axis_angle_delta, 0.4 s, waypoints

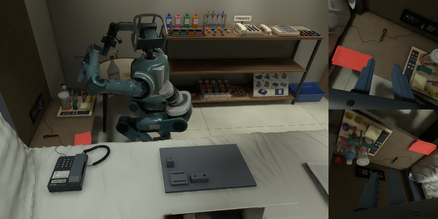R 398 -132 817, 31 47 -83, -85 53 -1, 16. L 417 239 813, 50 26 -83, 46 -89 -1, 30. Base. Camera -264 1460 1547, 10 -80 -59, -99 -15 4

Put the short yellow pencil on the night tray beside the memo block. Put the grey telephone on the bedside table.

right position: 0.0 0.0 0.0; rotation: 0.04 -0.96 -0.27 0.1
left position: 0.0 0.0 -0.1; rotation: 0.25 0.66 -0.71 0.2
base: 0.3 1.0 10.8
